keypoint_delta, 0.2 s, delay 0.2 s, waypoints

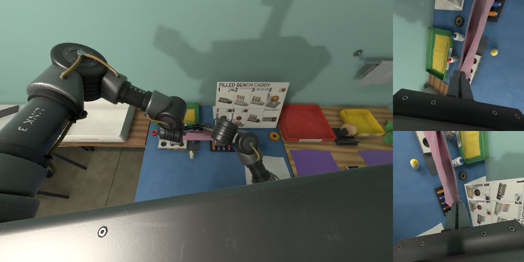R 96 601 352, 1 86 51, 2 -51 86, 3. L -81 601 357, 0 86 50, -1 50 -86, 3. Camera 845, 0 86 51, 100 0 0

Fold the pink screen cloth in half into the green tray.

R462493555499494511499498503 L461494555500498504500491511
